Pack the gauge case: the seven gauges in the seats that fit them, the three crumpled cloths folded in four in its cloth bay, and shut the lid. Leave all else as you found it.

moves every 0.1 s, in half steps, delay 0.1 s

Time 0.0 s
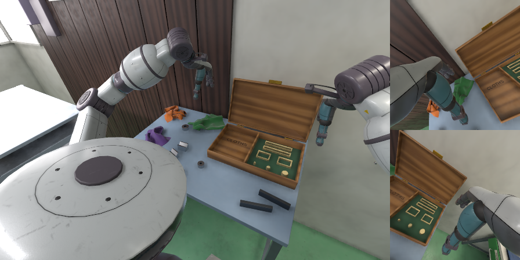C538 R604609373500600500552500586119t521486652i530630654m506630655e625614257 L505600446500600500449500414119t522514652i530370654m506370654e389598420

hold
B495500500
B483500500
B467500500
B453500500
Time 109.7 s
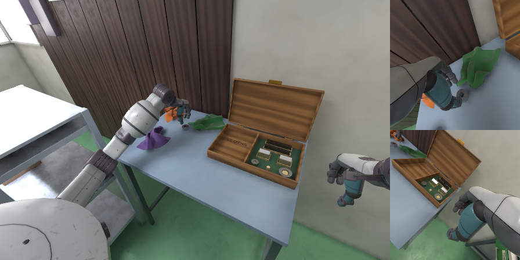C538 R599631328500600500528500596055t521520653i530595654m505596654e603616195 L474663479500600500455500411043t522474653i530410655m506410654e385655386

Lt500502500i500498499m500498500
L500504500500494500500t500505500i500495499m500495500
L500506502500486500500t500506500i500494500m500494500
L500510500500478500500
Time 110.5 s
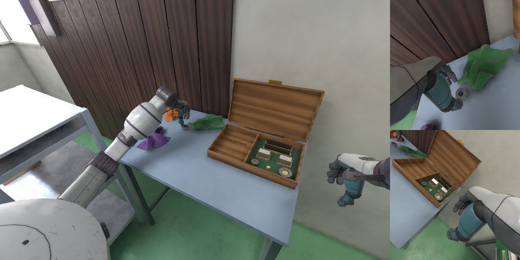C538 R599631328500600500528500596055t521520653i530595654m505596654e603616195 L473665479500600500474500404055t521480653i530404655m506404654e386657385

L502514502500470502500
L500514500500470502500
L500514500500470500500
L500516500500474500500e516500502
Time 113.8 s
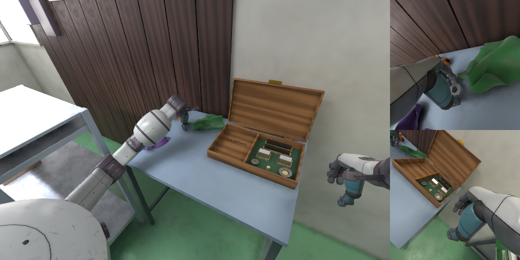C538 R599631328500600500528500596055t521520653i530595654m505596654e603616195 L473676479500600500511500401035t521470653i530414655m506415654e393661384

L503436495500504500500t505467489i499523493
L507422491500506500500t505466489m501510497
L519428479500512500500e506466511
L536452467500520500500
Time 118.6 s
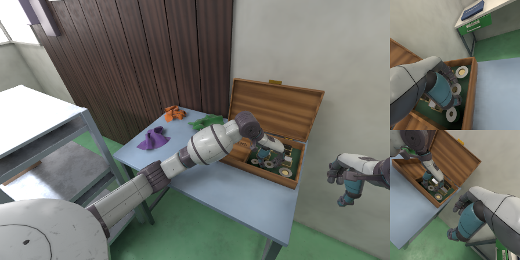C538 R599631328500600500528500596055t521520653i530595654m505596654e603616195 L574671389500600500400500494035t522469653i531414655m506415654e447662371

L500508500
L500510500
L500508500
L498508500
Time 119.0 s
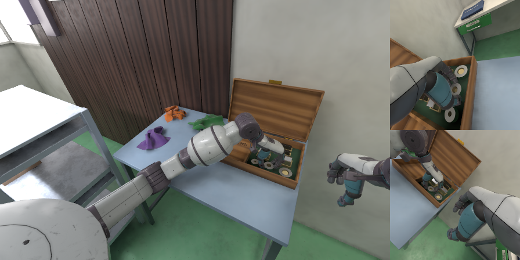C538 R599631328500600500528500596055t521520653i530595654m505596654e603616195 L574673389500600500400500494035t522470653i531414655m506415654e447663371

L498508500
L500508500
L500506500
hold
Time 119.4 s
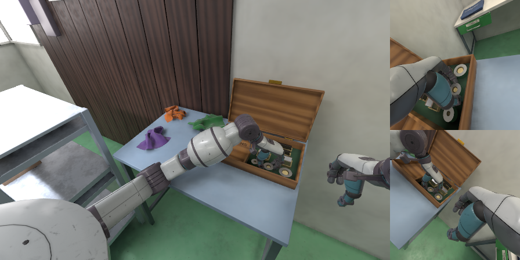C538 R599631328500600500528500596055t521520653i530595654m505596654e603616195 L574674389500600500400500494035t522469653i531414655m506415654e446664370

L500500500
hold
hold
L500500500
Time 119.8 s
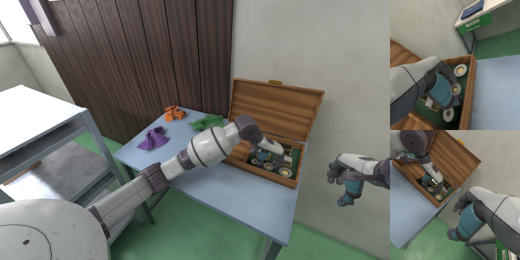C538 R599631328500600500528500596055t521520653i530595654m505596654e603616195 L574674389500600500400500494035t522469653i531414655m506415654e446664370

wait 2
Lt503472492i499519495m500508497
Lt501489498i499507499m500503499
Lt500501500i500499500m500499500
hold
Li500499500m500499500
Lt500500499m500499500
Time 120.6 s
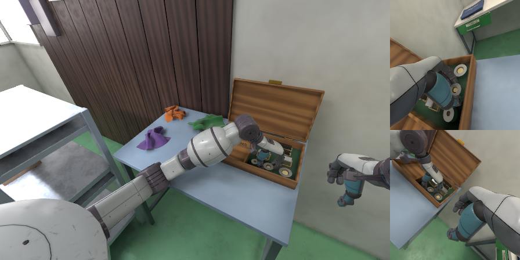C538 R599631328500600500528500596055t521520653i530595654m505596654e603616195 L574674389500600500400500494039t522472653i530412655m506413654e447664370

Lt500502500i500498500m500497500
Lt500506500i500494500m500494500
Lt500506500i500493499
Lt500504500i500497500
Lt500501500
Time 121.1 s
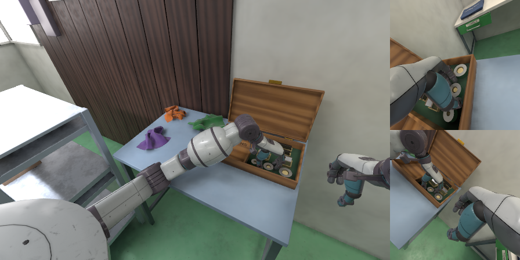C538 R599631328500600500528500596055t521520653i530595654m505596654e603616195 L574674389500600500400500494050t522477653i530406654m506408654e447664370

Lt500499500i499502500
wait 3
L500498500
L500492500
L500482500
L500474500
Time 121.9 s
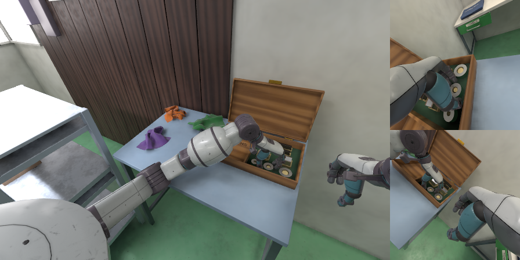C538 R599631328500600500528500596055t521520653i530595654m505596654e603616195 L574673389500600500400500494049t522477653i530407654m506407655e447663371

L500462498
L500454498
L500464500
L500484500
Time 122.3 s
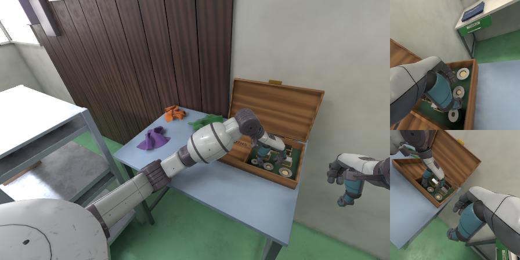C538 R599631328500600500528500596055t521520653i530595654m505596654e603616195 L574666389500600500400500494049t522477653i530407654m506407655e448660371

hold
hold
hold
R500492500 L500492500
R500482498e501502506 L500480500e505490493
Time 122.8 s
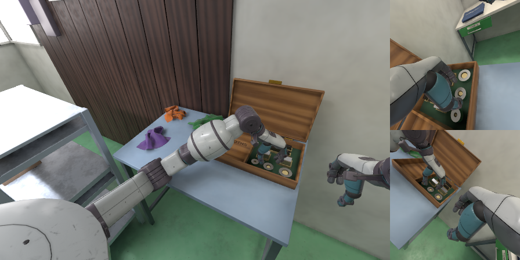C538 R599631328500600500528500596055t521520653i530595654m505596654e603616195 L574664389500600500400500494049t522477653i530407654m506407655e449659372

R500468498e499498510 L500466500e506480487
R500458498e500490512 L500456500e508470485
R498448500e500484514 L500450500502500500500e508462487
R498450500e500478512 L500448500e507460489
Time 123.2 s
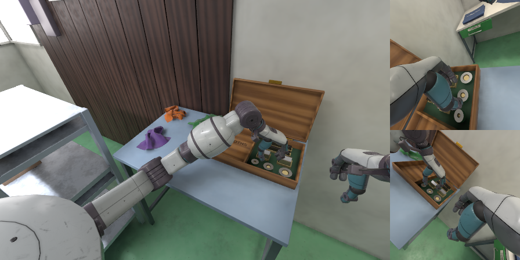C538 R599624327500600501528500596055t521520653i530595654m505596654e603614197 L574656389500600500400500494049t522477653i530407654m506407655e450653369

R500456500e499474508 L500454500e505460489
R500460500500500498500e499472506 L500460500e503462490
R500456502e499470506 L500456500e503458492
R500458500e499470506 L500458500e503460492
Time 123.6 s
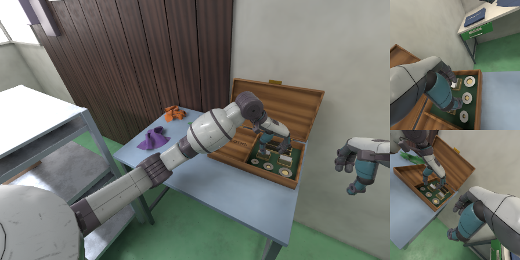C538 R599614327501600501528499596055t521520653i530595654m505596654e603608199 L574647389500600501400500494049t522477653i530407654m506407655e451644367

R500460500e499470504 L500460500e503462492
R500462500e498470502 L500462500e503462492
R500458500e497470505 L500458500e503460492
R500458500e497468505 L500458502e501458492
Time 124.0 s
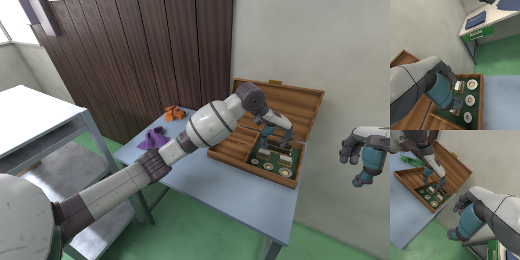C538 R599607327501600501528499596055t521520653i530595654m505596654e603603200 L574639389500600501400500494049t522477653i530407654m506407655e452638366

R500458500e497468505 L500456500e501458492
R500460500e496468503 L500460500e501460492
R500460500e496468503 L500462500e501460490
R500460500500500500500e496466501 L500460500e500458488
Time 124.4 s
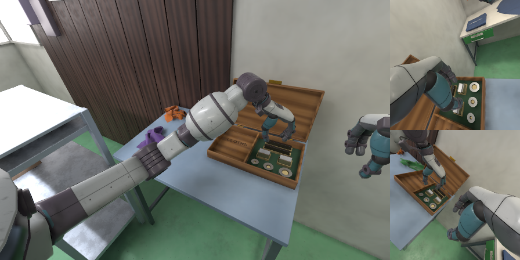C538 R599597327501600501528499596055t521520653i530595654m505596654e602595201 L574629389500600501400500494049t522477653i530407654m506407655e453628364

R500456500e496464501 L500456500e502454488
R500460500e494464503 L500460498e502456486
R500464502e494466501 L500464500e500458484
R500474502e494466499 L502474500e499460482
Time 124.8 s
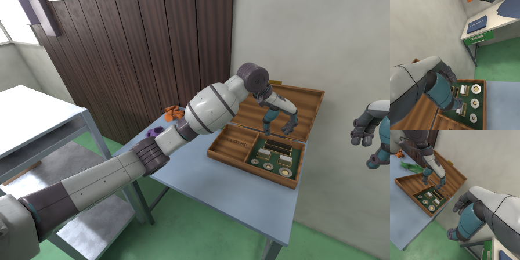C538 R599588327500600501528499596055t521520653i530595654m505596654e601588201 L574621389500600501400500494049t522477653i530407654m506407655e453618361

R500486502e494478497 L500490502e499474482
R500500502498500500500e496494501 L500502500498500500500e500494488
Re499504506 L500508500
hold
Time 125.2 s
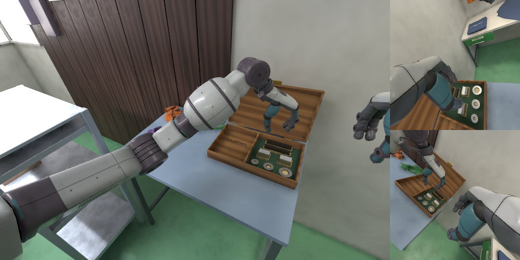C538 R599586327500600500528499596055t521520653i530595654m505596654e600585201 L574619389500600500400500494049t522477653i530407654m506407655e453615358

hold
hold
R500498498
L500496500e514512486
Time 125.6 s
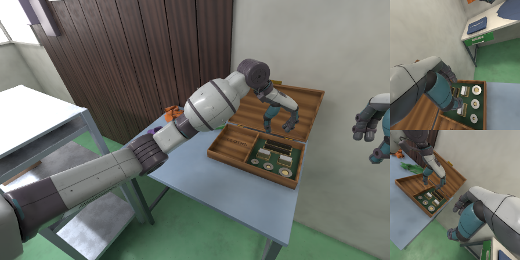C538 R599586328500600500528500596055t521520653i530595654m505596654e600585202 L574620389500600500400500494049t522477653i530407654m506407655e453615358

Le528524470
Le537530461
Le537526461
Le533520465
